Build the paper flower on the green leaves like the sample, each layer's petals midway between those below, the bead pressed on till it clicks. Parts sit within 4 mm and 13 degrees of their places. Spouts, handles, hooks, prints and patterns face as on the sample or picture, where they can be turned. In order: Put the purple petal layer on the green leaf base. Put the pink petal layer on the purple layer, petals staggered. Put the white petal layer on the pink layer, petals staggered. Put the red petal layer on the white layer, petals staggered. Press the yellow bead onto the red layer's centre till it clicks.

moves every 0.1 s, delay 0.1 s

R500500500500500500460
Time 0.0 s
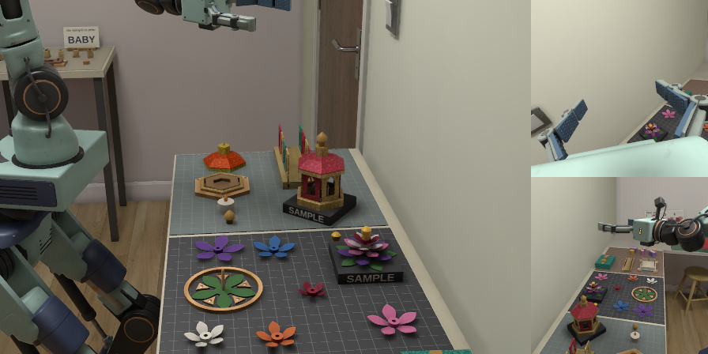C524 R505562584588506454453509412138e374513587

R500505499501500502460
R500513496502500504460
R500526491503499507460
R500540487505499511460
R499548485506499514460
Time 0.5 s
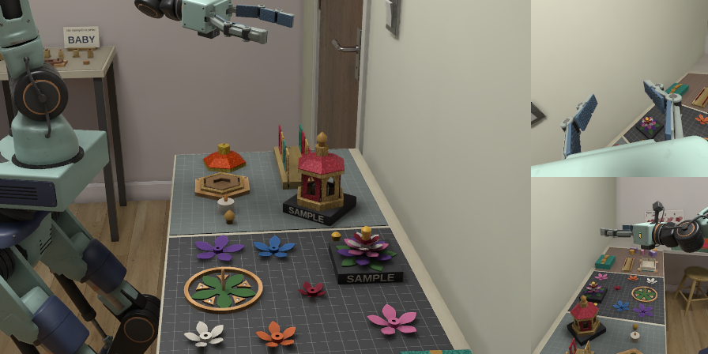C524 R505571582588515455453508412095e374513587

R496552485507499515460
R493554485507499516460
R491553484507499516473
R489552485507499515500
R487552486507499515500
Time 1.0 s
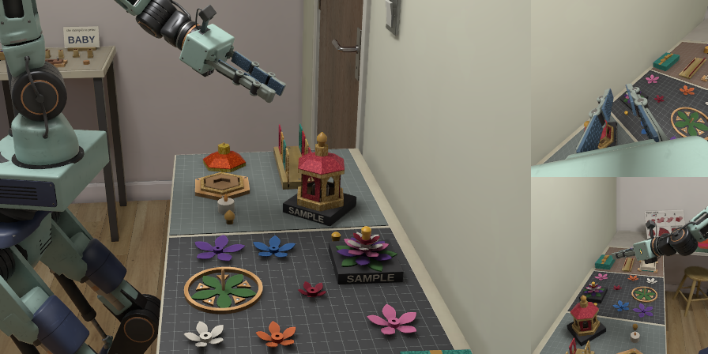C524 R502599573580544460453505412031e379513589

R485552487507499516500
R482552487507499516500
R480551487507499515500
R479551488507499515500
R478550488507499515500
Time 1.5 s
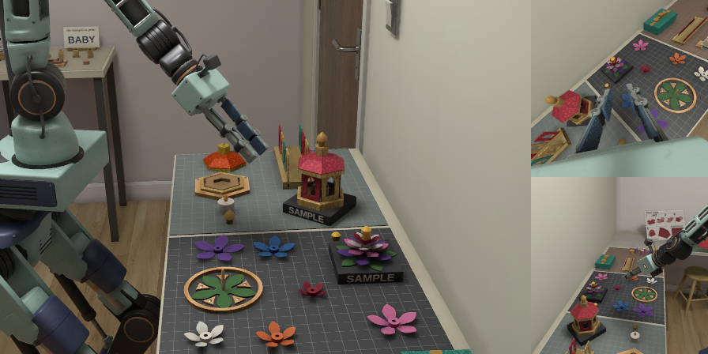C524 R492630565563572469454502411031e392513591

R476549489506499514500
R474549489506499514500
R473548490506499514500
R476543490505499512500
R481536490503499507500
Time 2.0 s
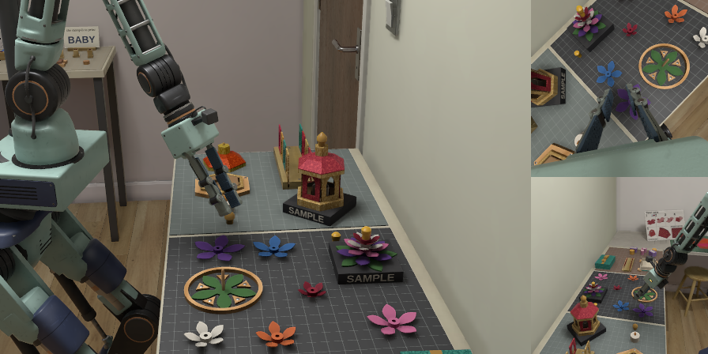C524 R480655560543588479456500410031e410516587

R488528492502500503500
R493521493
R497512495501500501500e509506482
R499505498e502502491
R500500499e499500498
